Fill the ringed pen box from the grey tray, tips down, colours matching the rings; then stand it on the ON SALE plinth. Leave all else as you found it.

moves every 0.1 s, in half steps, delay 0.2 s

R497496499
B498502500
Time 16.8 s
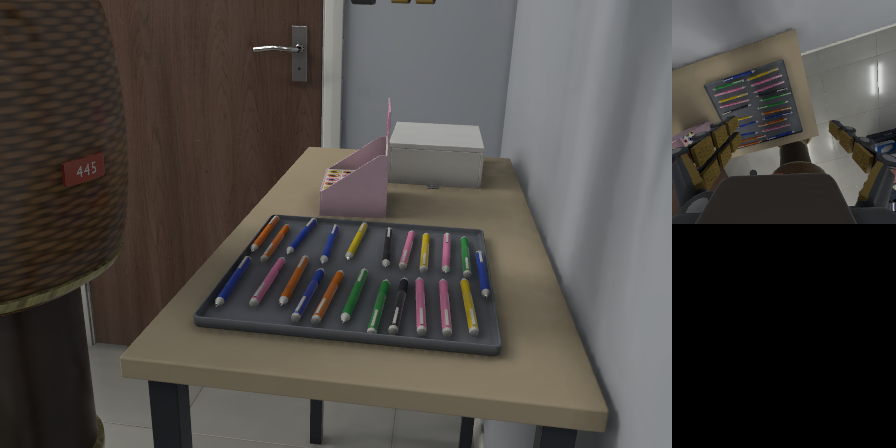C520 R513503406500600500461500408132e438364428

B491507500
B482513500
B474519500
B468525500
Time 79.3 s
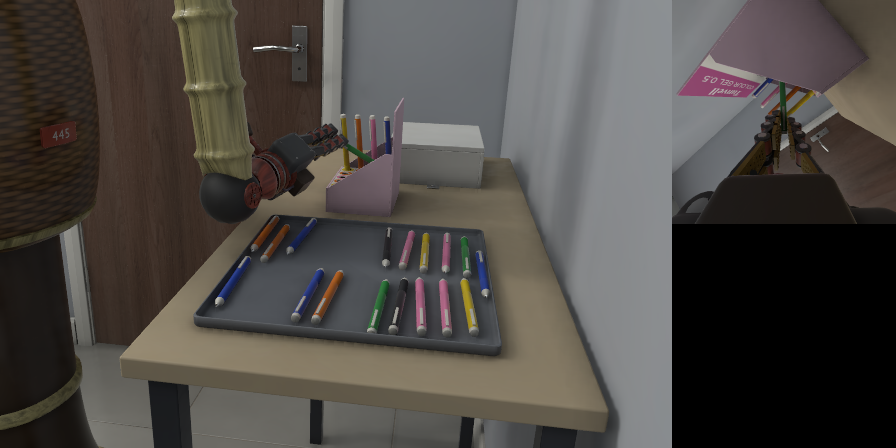C520 R500561518549493587450579535009e443464464

R497498499499500498500
hold
R497496499500500500500
hold
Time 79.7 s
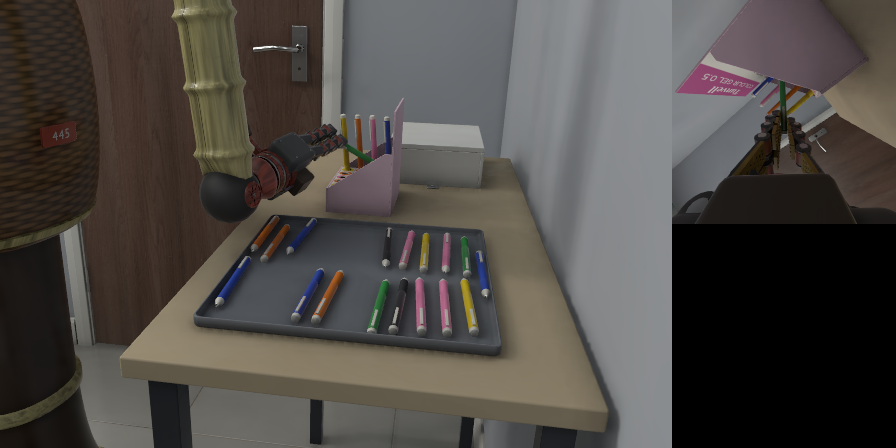C520 R500562518549493587451580534009e443464464

hold
R497492499502502504500
R498488501504504507500
R498478505505510513500
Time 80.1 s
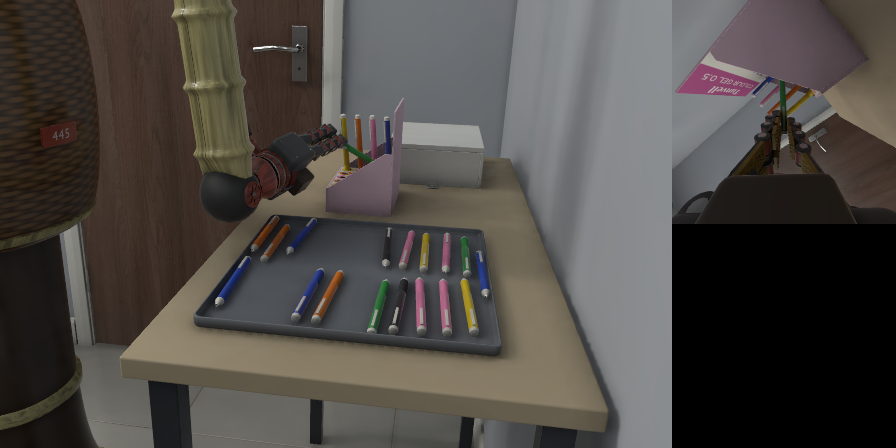C520 R500561518549493587450579535009e443464465

R502470508508514520500
R503464510511518526500
R506462508515520528500
R511464508513520529500
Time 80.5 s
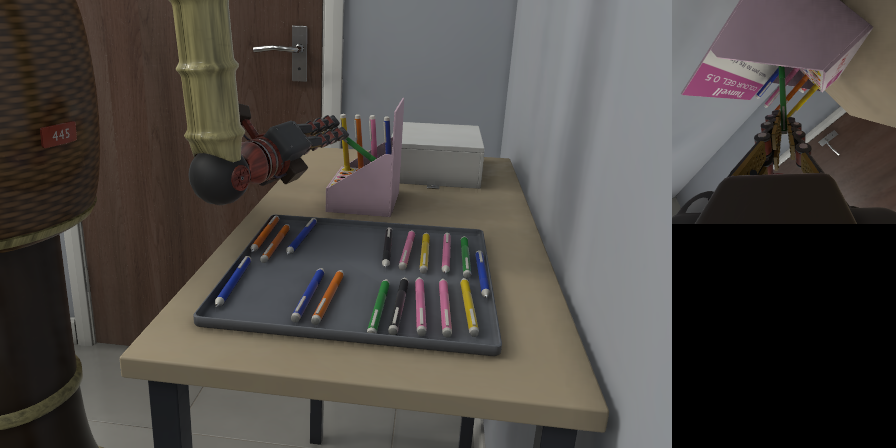C520 R501556520559496581443569544009e443456468

R514466506513522529500
R518466504514522531500
R517468502514522531500
R519468502513520529500
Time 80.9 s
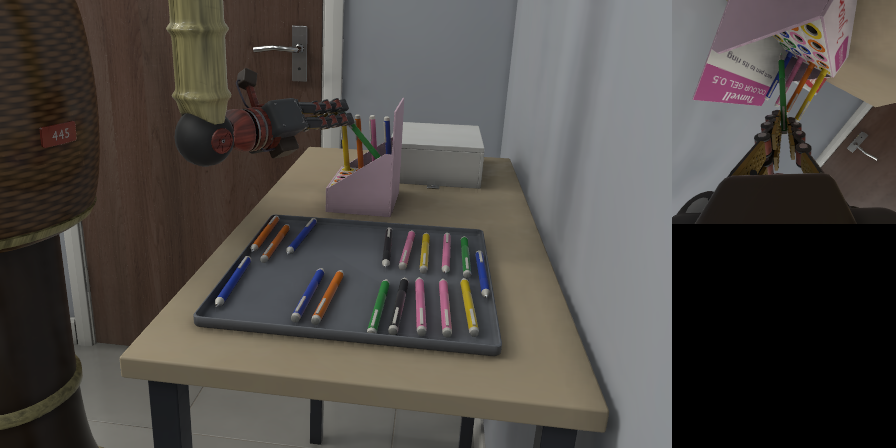C520 R504549521571504570438550560009e442443475

R521472501513520529500
R526476498514522531500
R528482497514522531500
R529484496513522529500
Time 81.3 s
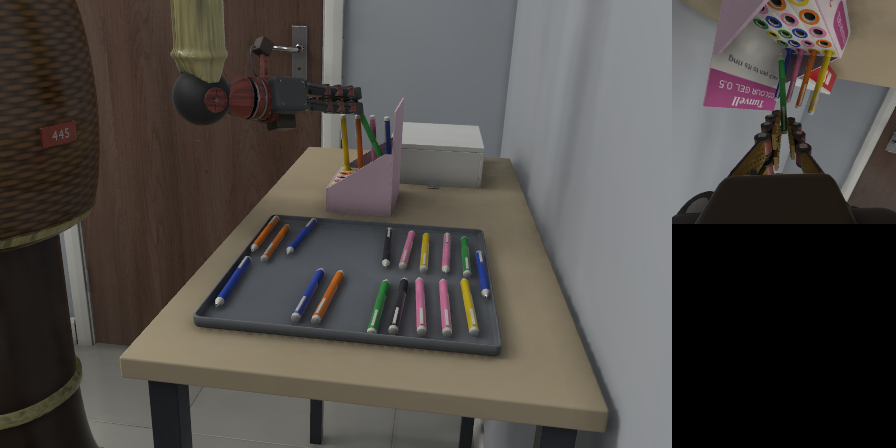C520 R509544522579515559439529574009e441430481

R529486496511522530500
R529486494510520528500
R523490493510516524500
R515494494507512517500
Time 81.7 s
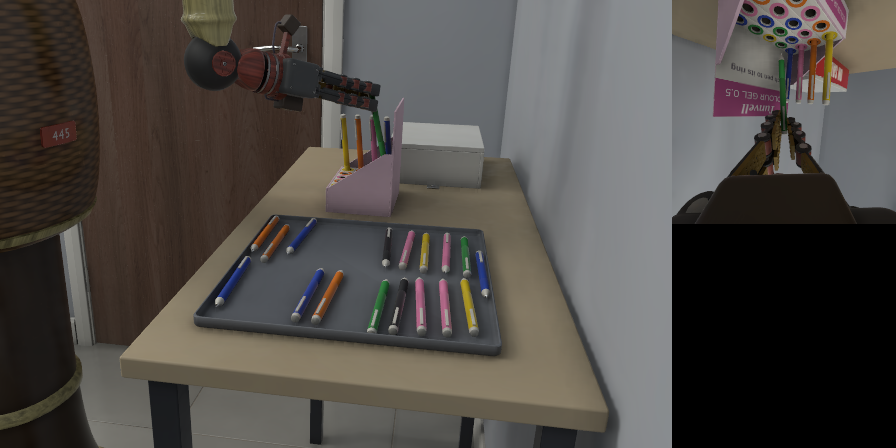C520 R516542521583528549447509584009e440420487

R509494495503508510500
R504494498503504505500
hold
R497498499500500500500
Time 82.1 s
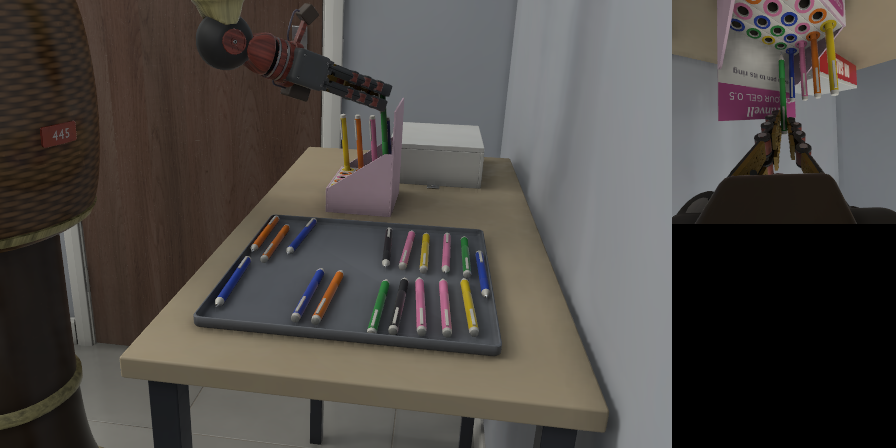C520 R519541520583534545452501588009e439416488

hold
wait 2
R500504500
R504512500499500498500
R505520502
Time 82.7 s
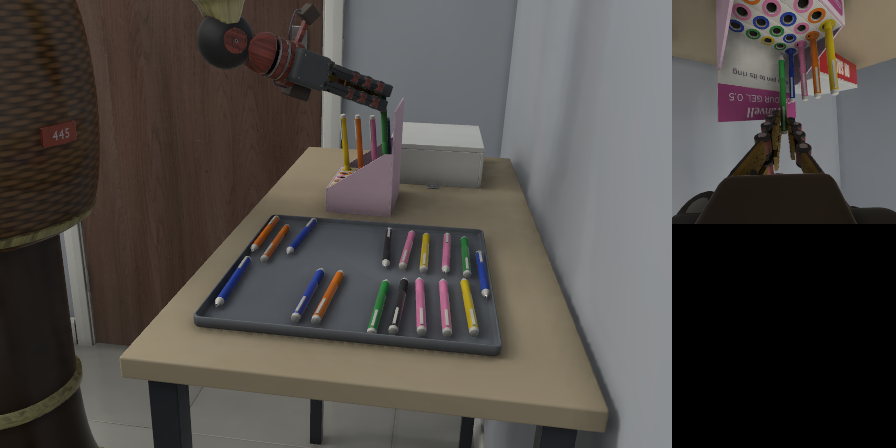C520 R519542520583534545452501588009e440416488

R505524502
R501530502498500501500
R501534502497500504500
R499532503496500505500
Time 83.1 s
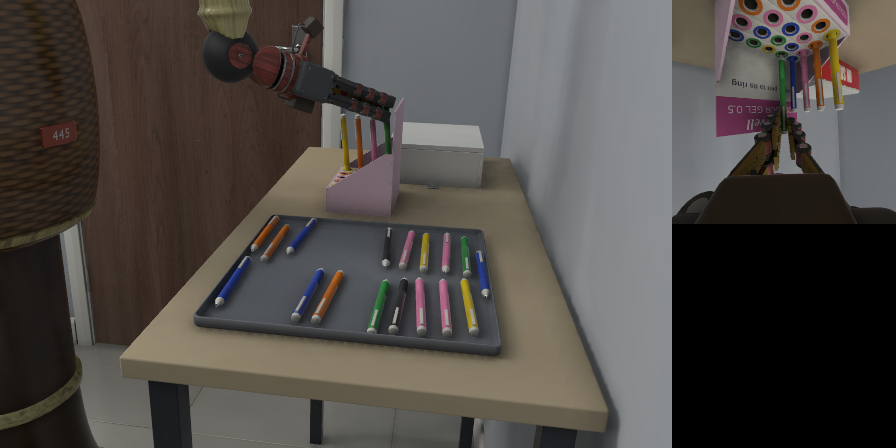C520 R521548521583534544452502588009e442422489

R499526503
R498512501
hold
R497496499498500501500
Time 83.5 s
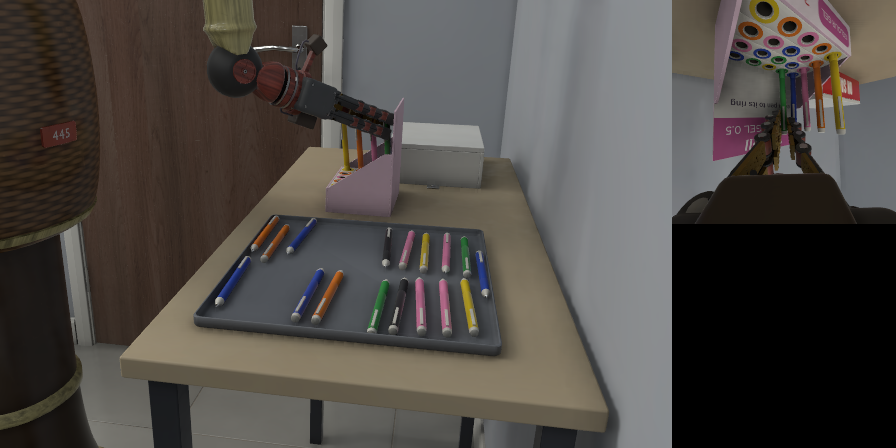C520 R521554521582536544452503588009e444427490

R497496499
hold
R499496498500500500510
R497496499500500500505
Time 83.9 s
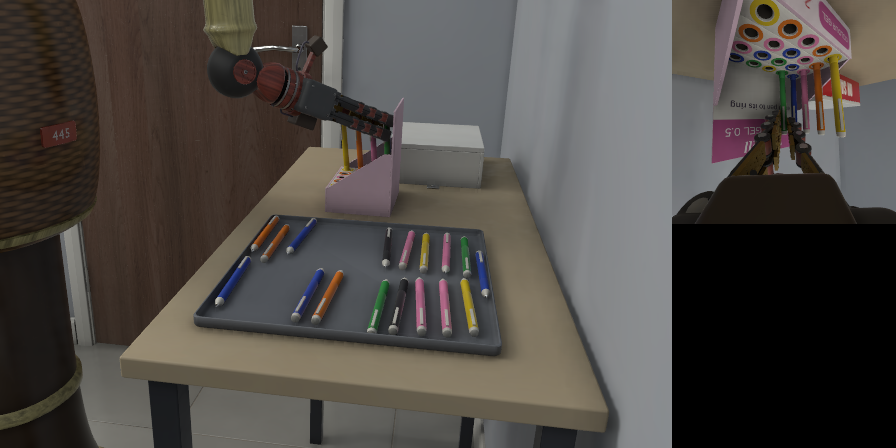C520 R521554521582537543452503588009e444426490

R497496499
hold
hold
hold
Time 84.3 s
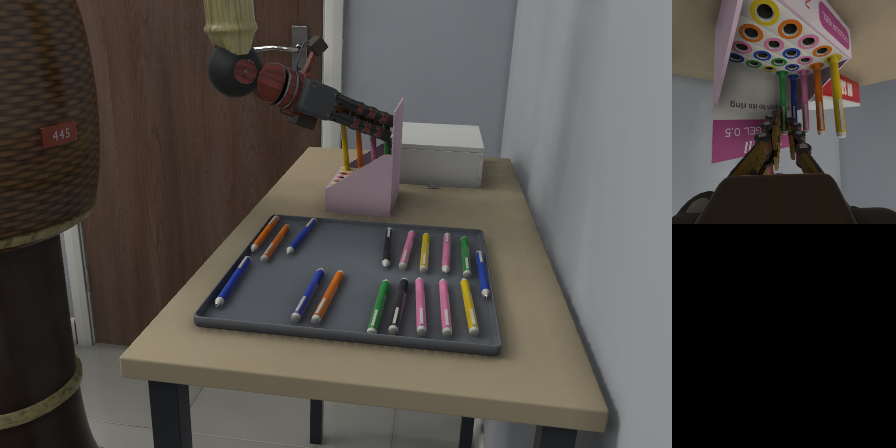C520 R521554521582537543452503588010e444426490

R496496497
R486494491
R473494483496496502500
R464496469486488512500
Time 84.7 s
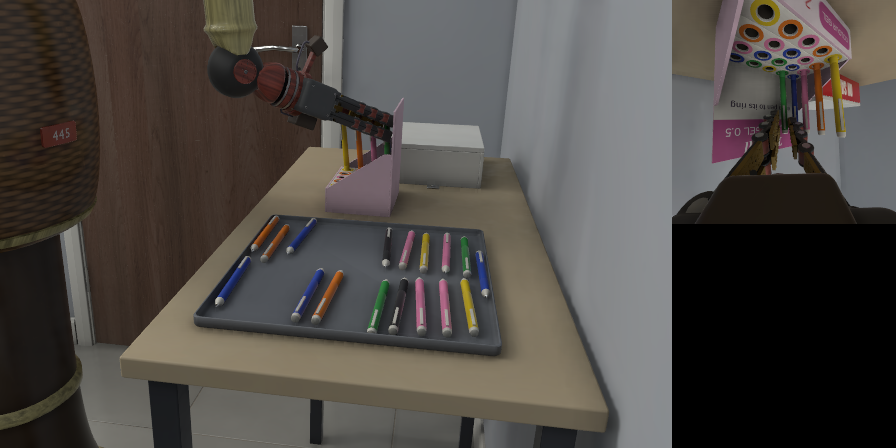C520 R521554521582537543452503588014e444426490

R460498458473480523500
R461496450466474526500
R460502449463472528500
R460506444462472531500
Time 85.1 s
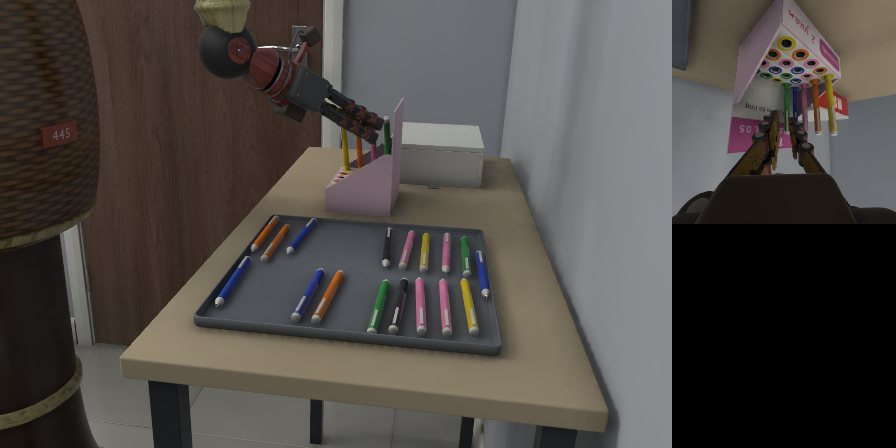C520 R513554513570554546440510580014e441415482

R462506441462472531500
R463510438462472531500
R465512437462472531500
R464516435462474531500
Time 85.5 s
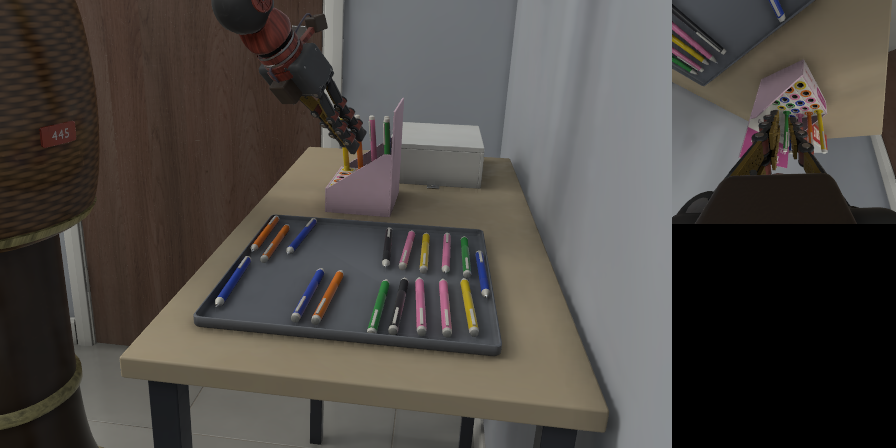C520 R505556501547579540423515562014e440402477

R465518437463474528500
R469518444466476526500
R475518452472480524507
R479518459474484520500
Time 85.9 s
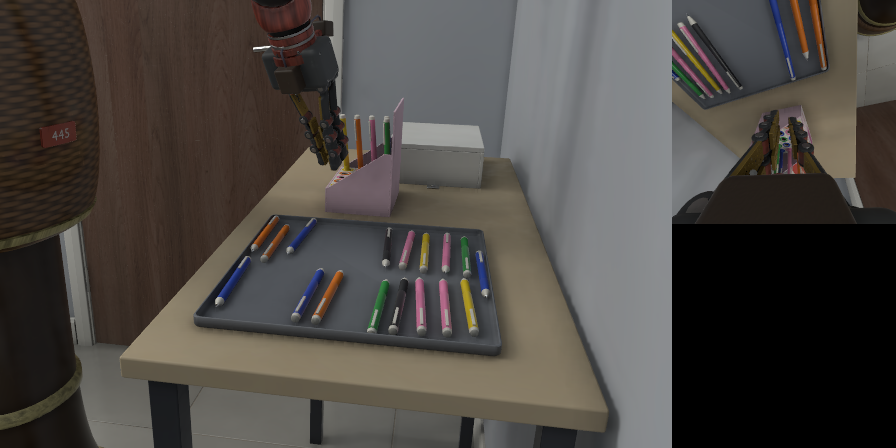C520 R498560488523594524410511543014e448396476

R481516467479486516500
R482512473482486514500
R482512478484488513500
R482514478485490510500
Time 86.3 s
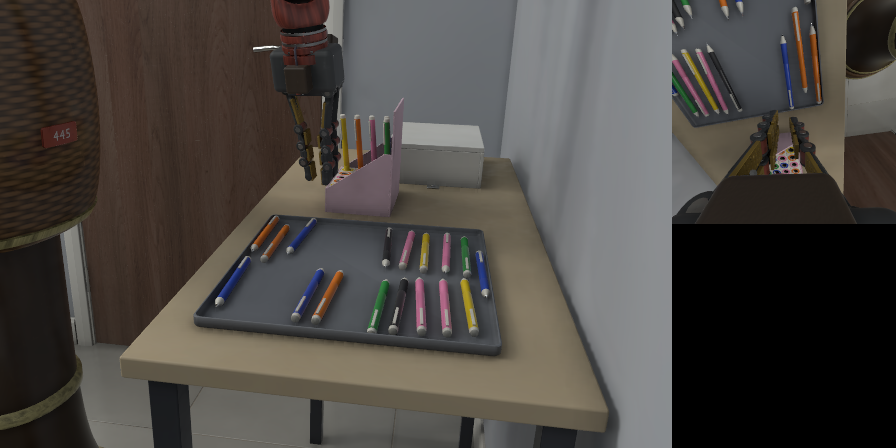C520 R495563481509599511405506531021e459394476

R484516477487492509500
R484516474488492508500
R484516474492494506500
R486512478495498503500
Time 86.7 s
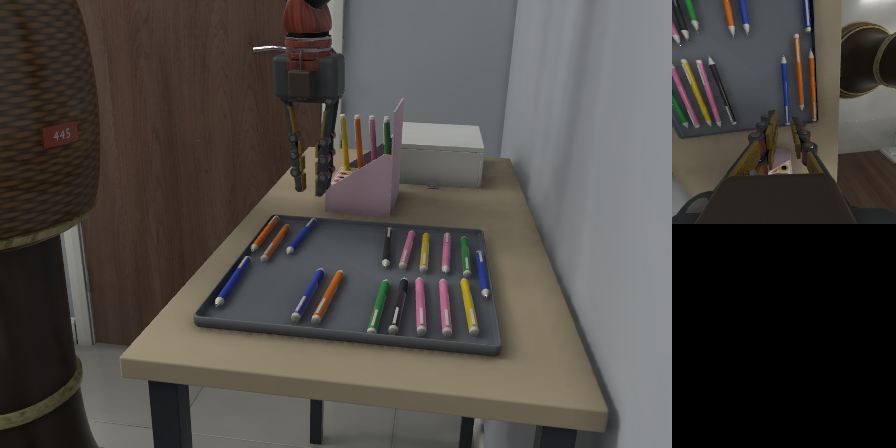C520 R493567476502600502403501524021e462397477

R491506487496500502500
hold
hold
hold
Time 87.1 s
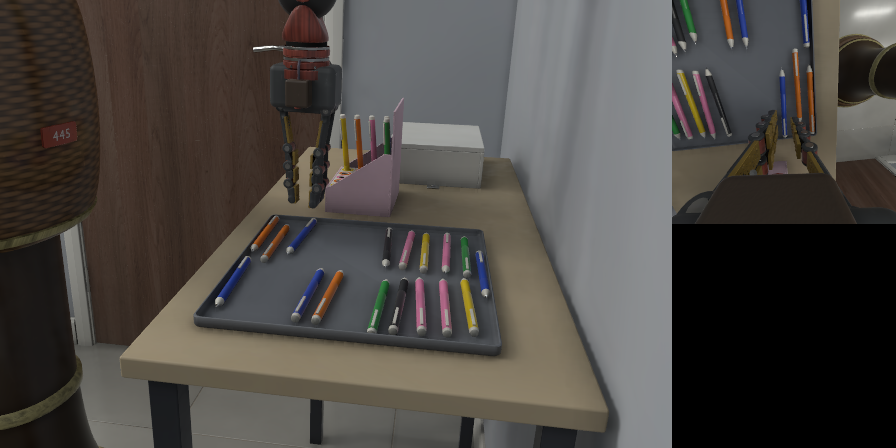C520 R491569473500600500403500523021e463399476

hold
hold
R500512509
R504528521
R505536527500498500500
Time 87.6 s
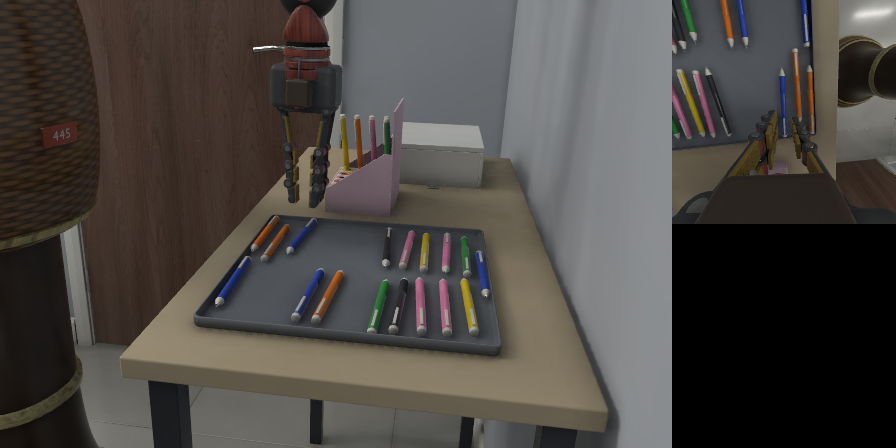C520 R491569474500600500403500524021e464400477

R507532526
R501528515
R497522504
R496518497
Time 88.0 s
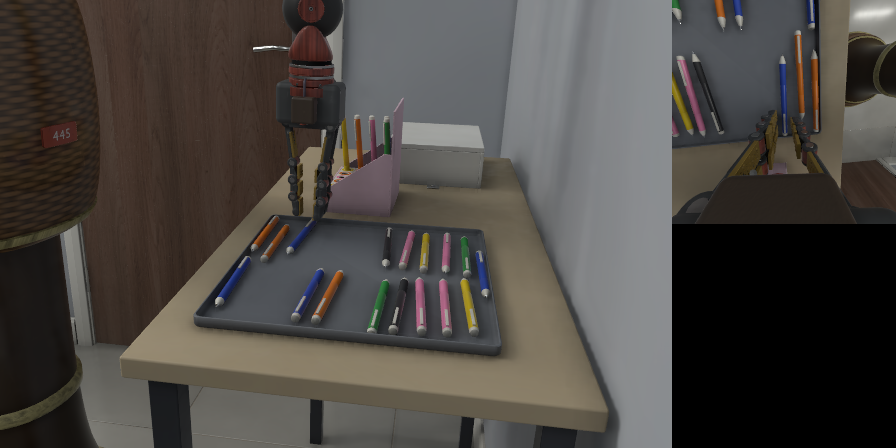C520 R493577479500600500403500522021e468407481

R499512498
R497506499
hold
hold
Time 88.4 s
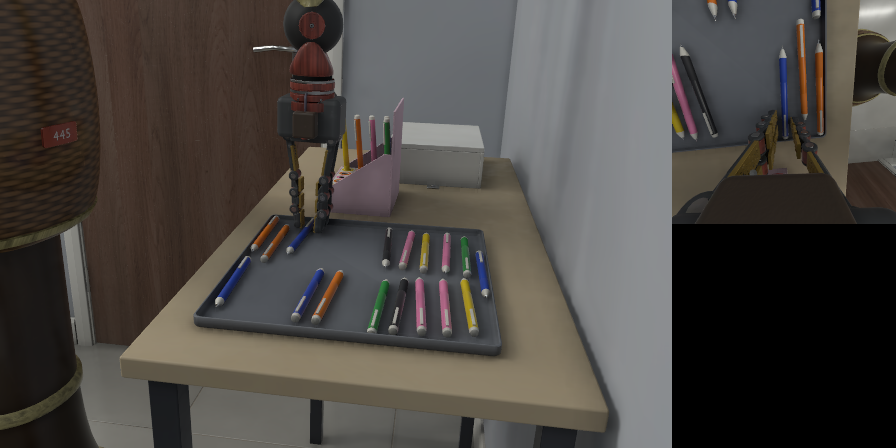C520 R493581479500600500403500523021e469410481

R497496499499500498479
R497498499
hold
hold
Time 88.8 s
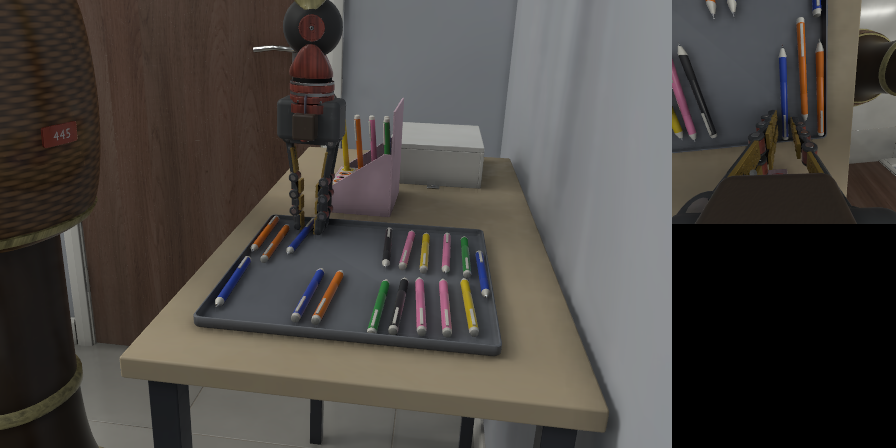C520 R493582479500600499403500523021e469410481

hold
R497496499
hold
hold
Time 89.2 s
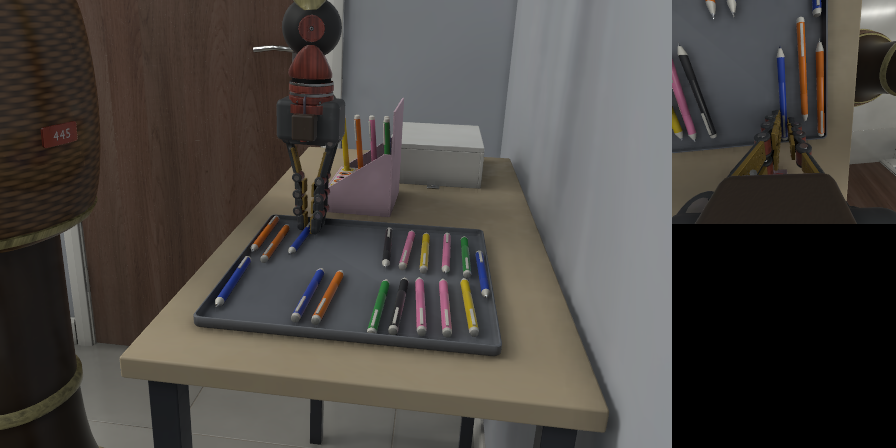C520 R493582479500600499403501523009e469410481

R497494499
R497480499
R497466499
R497452499
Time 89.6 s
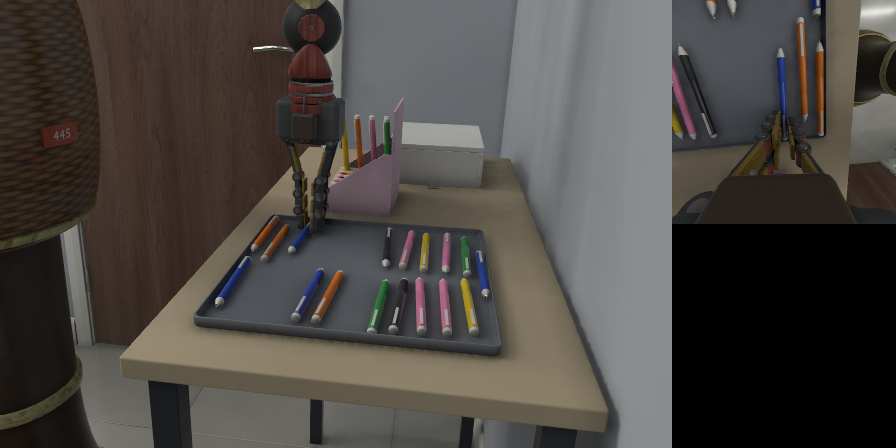C520 R493580479500600499403501523009e468409481

R497448499
R497464499
hold
hold
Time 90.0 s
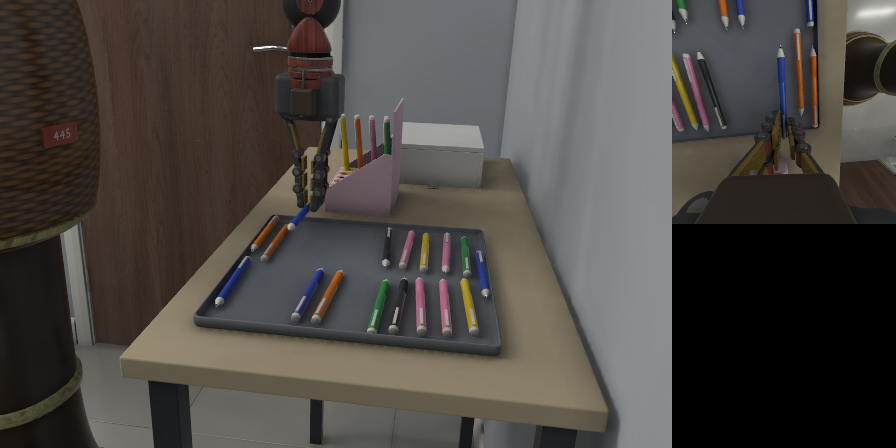C520 R493572479501600499403501523009e465401481

hold
R497496499
hold
R497488504502500499500
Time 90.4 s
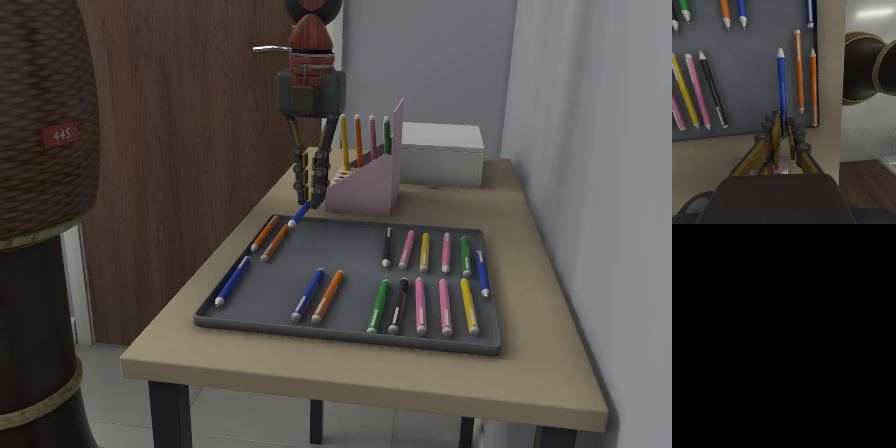C520 R493572479500600499403501523009e465401481

R500476509504502498500
R503466514507504496500
R503464519510504493500
R503466519513506491500
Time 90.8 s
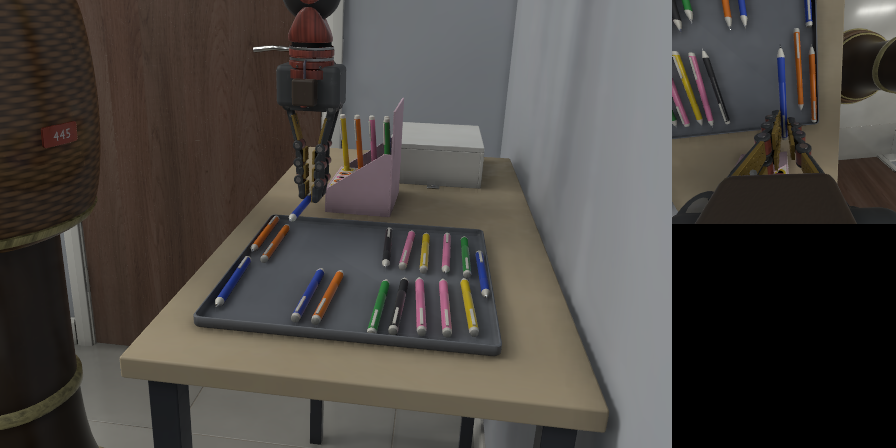C520 R494568481502600502403501524009e463398481

R503472514513506491500
R503476510513506491500
R502478508515506490500
R500474513518508486500
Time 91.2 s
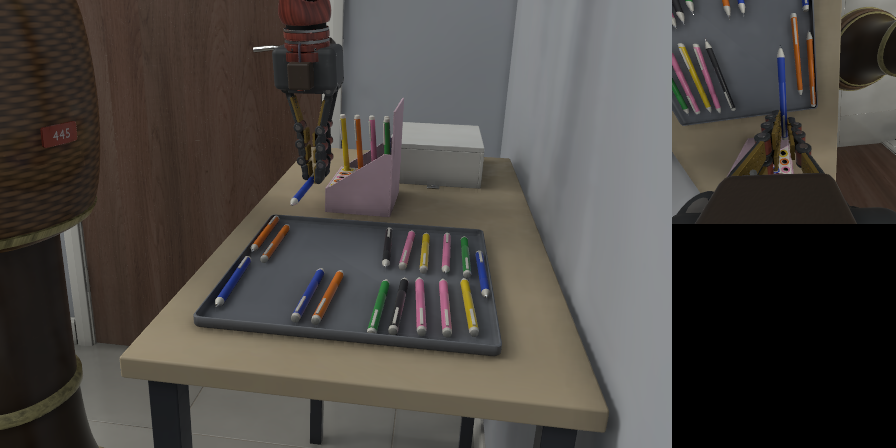C520 R495562485508599510404505528009e459393480

R501470520520510483500
R501466524526512480500
R504460529533516476500
R509456536539520471500
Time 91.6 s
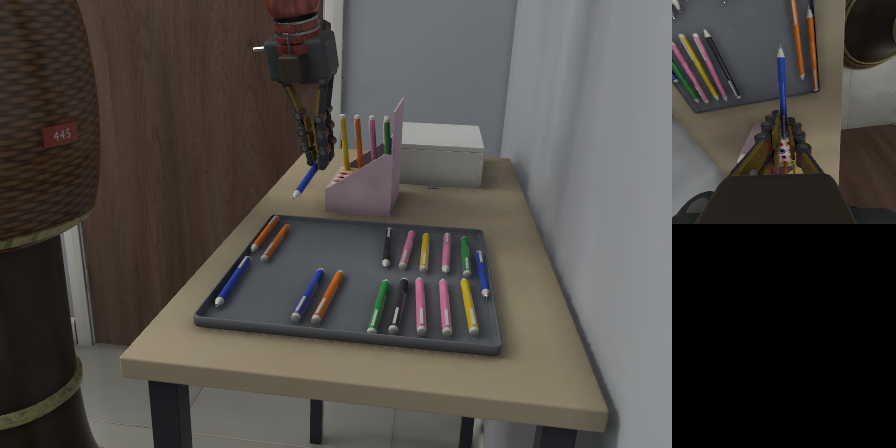C520 R496557489520595523407511536009e449391476

R512456541542520467500e472514476
R513460543542520467500
R515466542542522467500
R515472542543522466500
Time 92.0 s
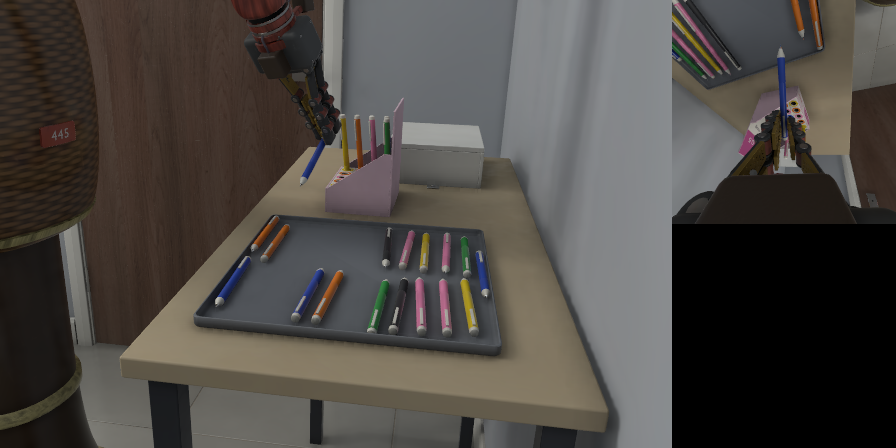C520 R498548497545579543417518553009e441393472

R513476543543520466500
R514480545543520466500
R516484544543520466500
R517490541543520466500
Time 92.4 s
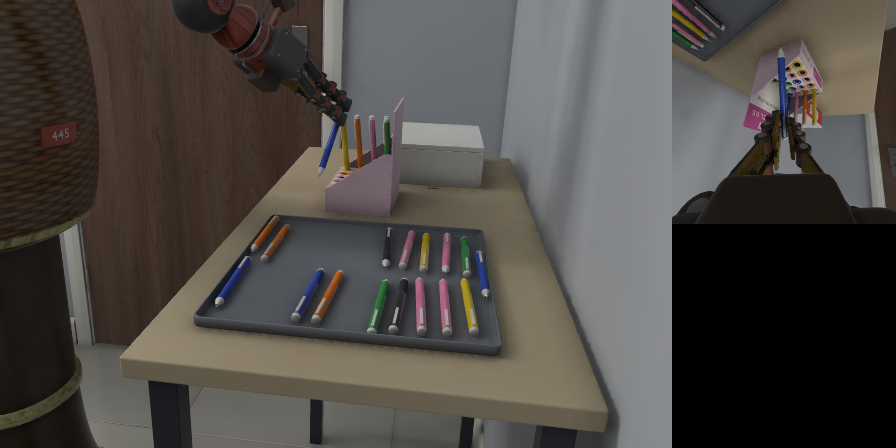C520 R503544506568550554431517570009e444405471

R518494538544522468500
R518498538544522468500
R519504537542520467500
R521510536538518469500
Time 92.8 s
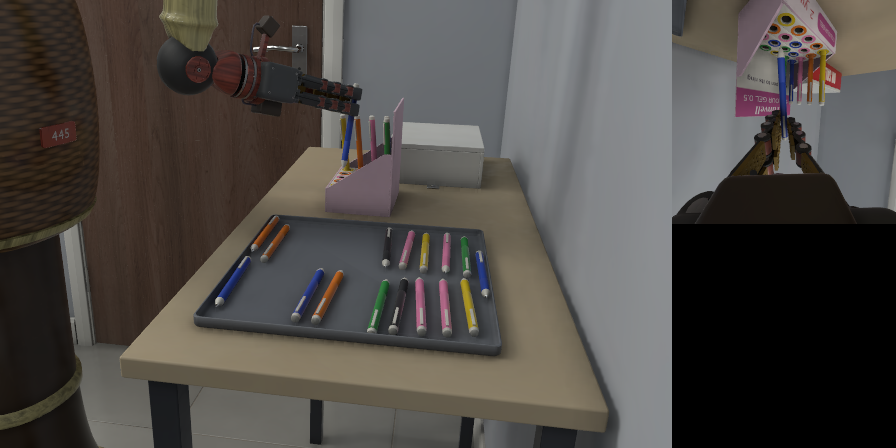C520 R508543514584516552447508584009e451427478

R520512530526512480500
R519510524513506491500
R512504514
R503502505503500501500
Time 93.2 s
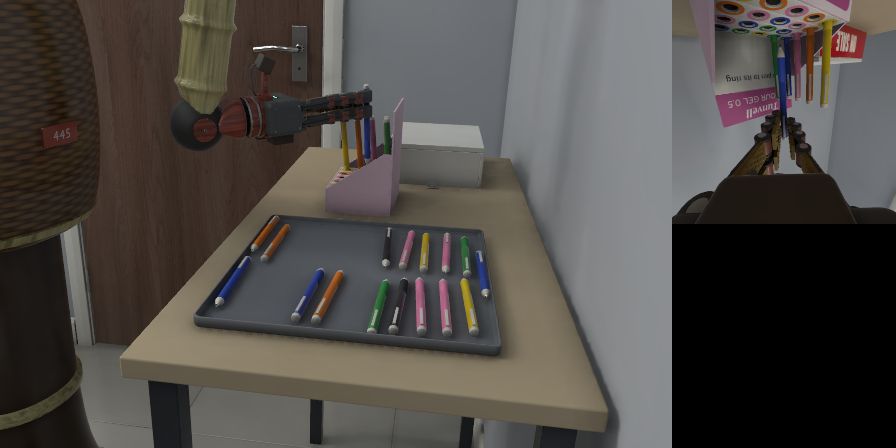C520 R513545520589493544455500590009e454446490

hold
hold
hold
hold
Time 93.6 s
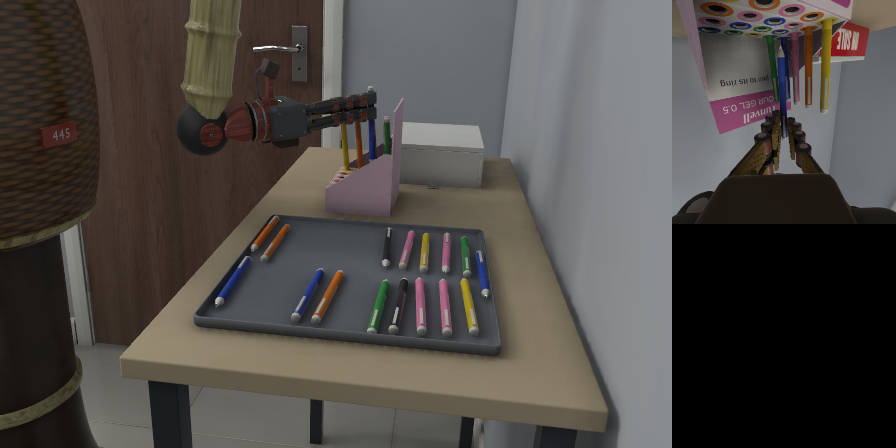C520 R514546521589493544456499590009e454447491

R500504500
R503510501
R503518501
R501524502
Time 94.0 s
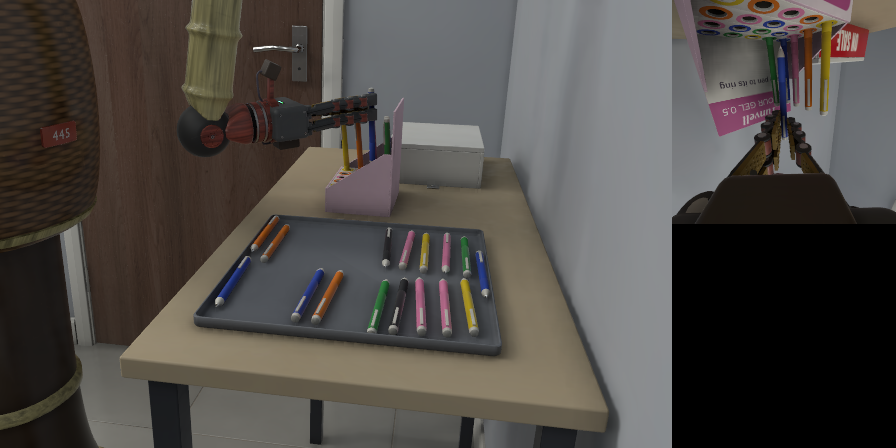C520 R514548521589493544455499589009e455448491

R501532502499500503500
R501536502497500504500
R504532503493500508500
R506526503491500514500
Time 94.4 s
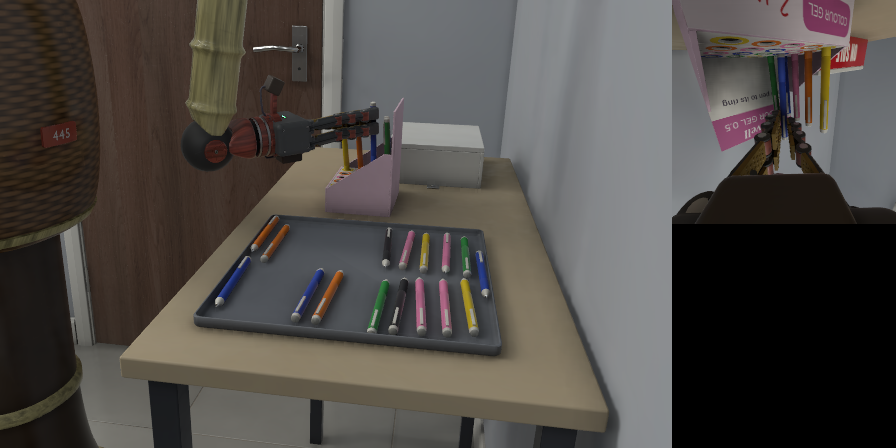C520 R515555522589494545455499589009e455455491

R505510504494500510500
hold
hold
hold
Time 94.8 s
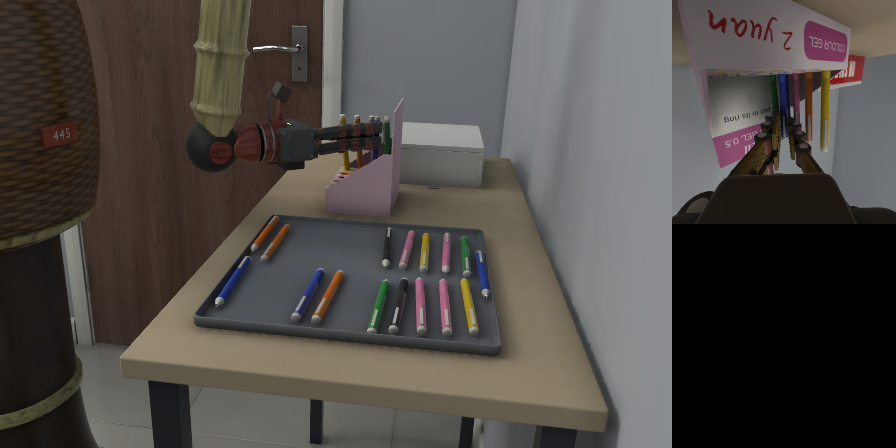C520 R517559523589502545455500589009e456453492

R499498498500500500510
R499498498500500500505
R497496499
hold
hold
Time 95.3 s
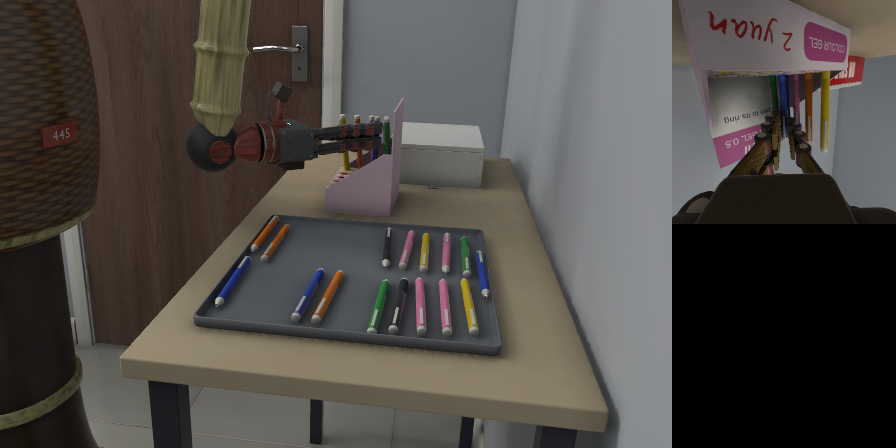C520 R517559523589502545455500589009e456453492

hold
R494496497
R484496490
R474496480498498501500
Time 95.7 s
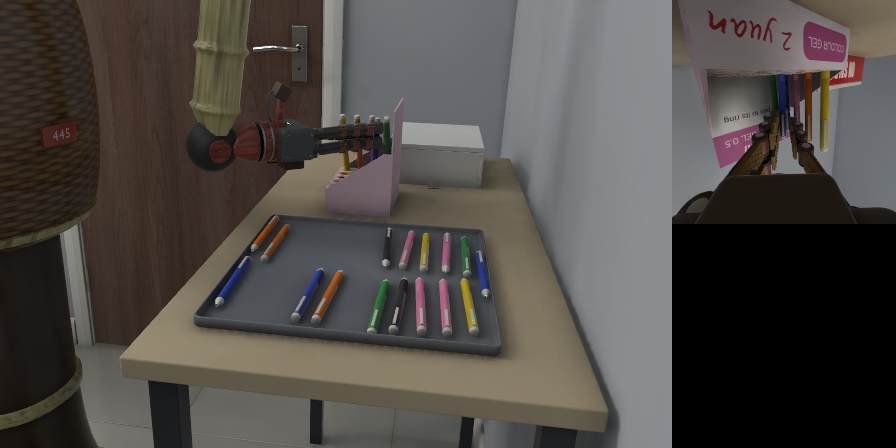C520 R517559523589502545455500589014e456453492

R464496460487492509500
R461494442475486517500
R469492432467480524500
R483496432461476529500
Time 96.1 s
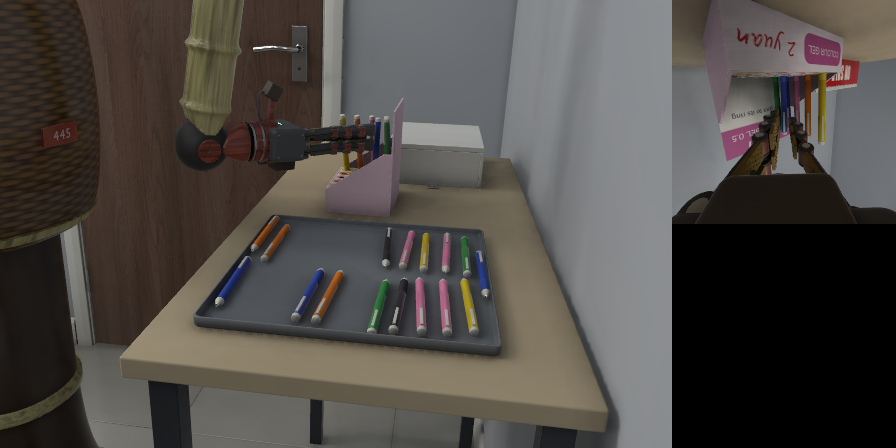C520 R511559517588509547452503588014e455446481

R497498429458474531500
R503500427458474531500
R510502423458476531500
R515504420458476531500
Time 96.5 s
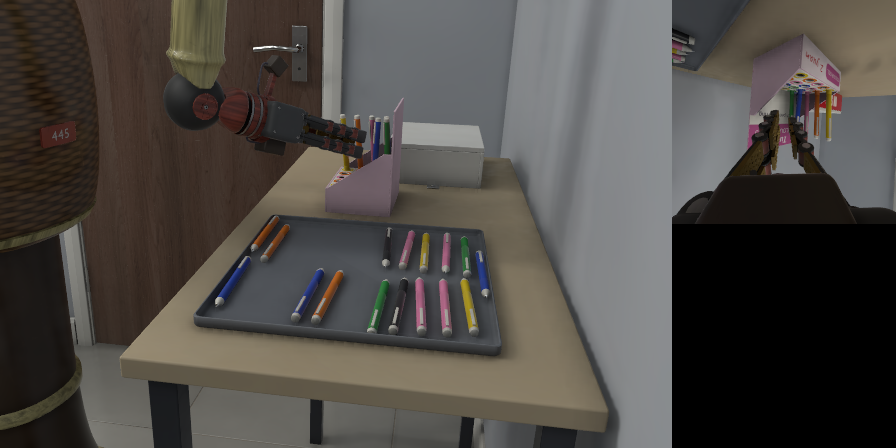C520 R508559502574540554437515576014e451425465

R522506416459476530500
R528508416459476530500
R531510416459476530500
R532510418459478530500
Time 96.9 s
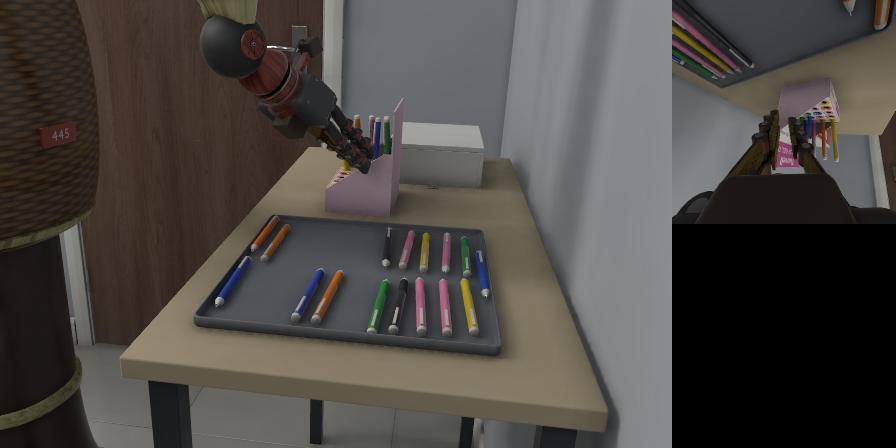C520 R512561485553569549421519558014e450411459

R533510424462480526500
R532510432465482523500
R528510441468484521500
R526510446470486520500
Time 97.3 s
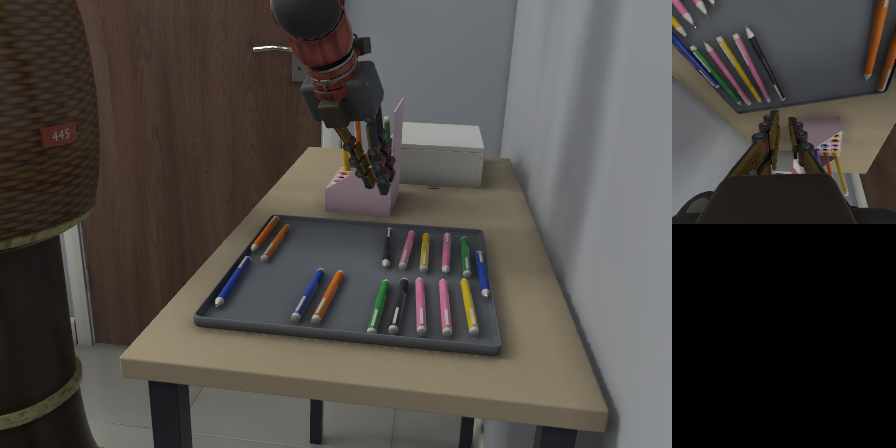C520 R519564469530589535410515540014e457407458

R525512449472486519500
R527514448472484519500
R531518443470484520500
R535522437467484519500
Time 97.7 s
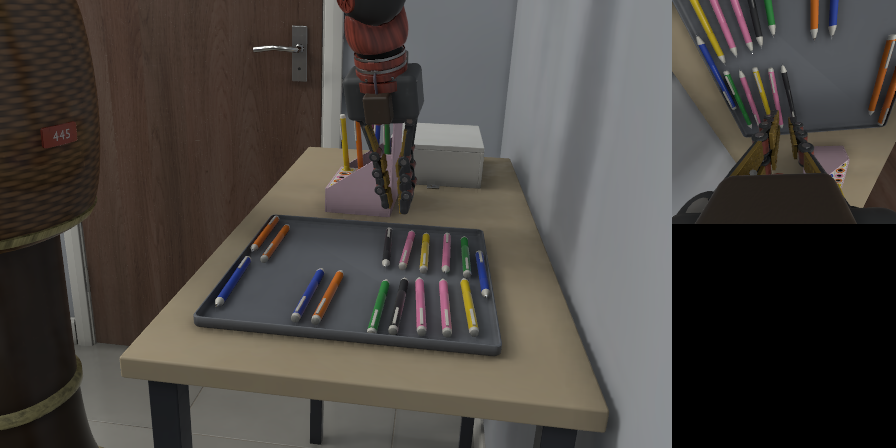C520 R525567458514597519404508527014e464410459

R530520444475488513500
R521514458486494507500
R509506475
R503500489
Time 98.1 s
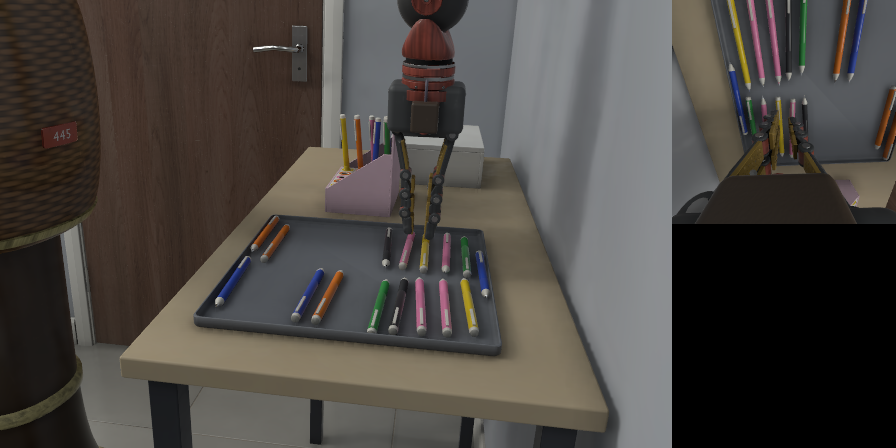C520 R531572447501600502401500516014e469419460

hold
hold
hold
hold
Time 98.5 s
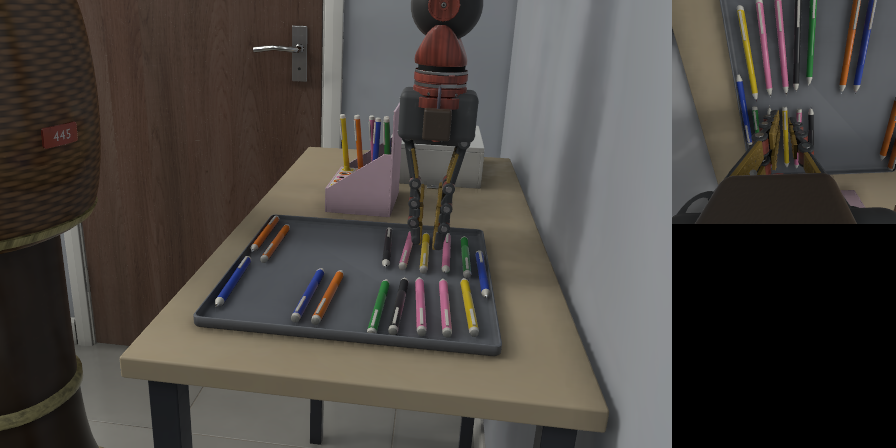C520 R532573444500600500401500516014e469420460

hold
hold
R495514496
R495528494
R493534495
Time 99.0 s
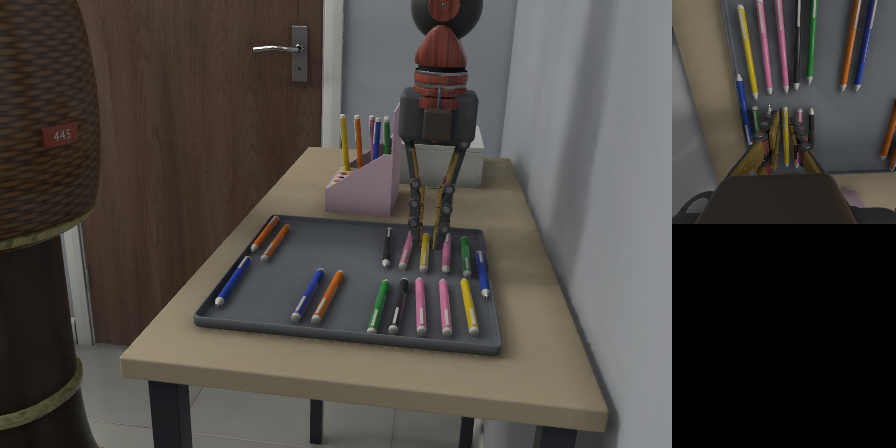C520 R533573444500600500401500516014e469421460

R498522496499500498500
R497518499
R498512501
hold
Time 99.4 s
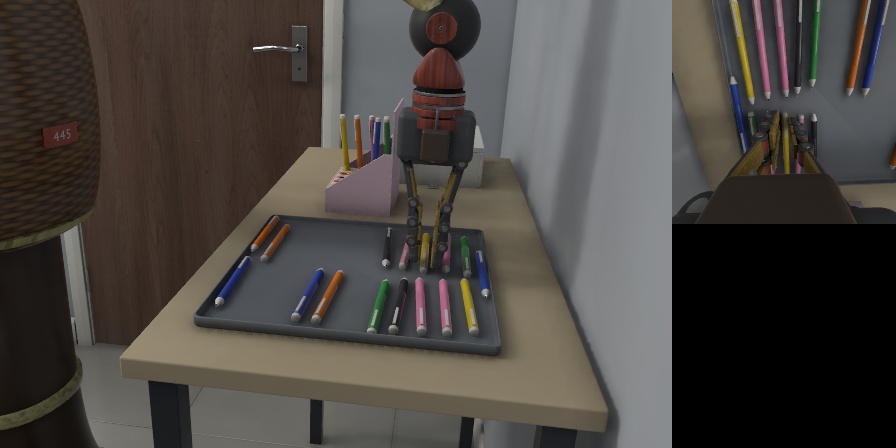C520 R532580443500600500401500516014e471426459

R497500499
R497496499500500500486
hold
R497496499
